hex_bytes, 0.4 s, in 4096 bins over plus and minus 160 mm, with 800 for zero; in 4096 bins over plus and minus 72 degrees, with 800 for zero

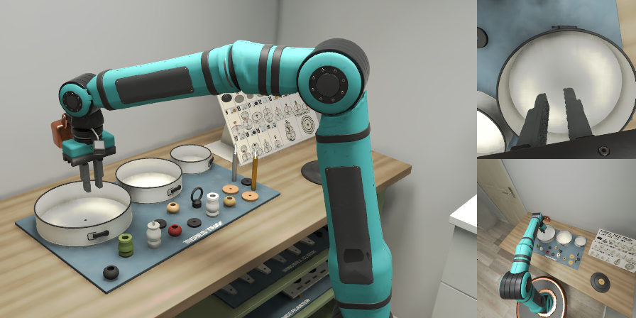R -322 616 1110, 1 100 1, -72 1 -69, 20. Camera 1497, 2 43 90, 100 -4 0

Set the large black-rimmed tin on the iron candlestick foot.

6ECBD28D37F57FA780D19
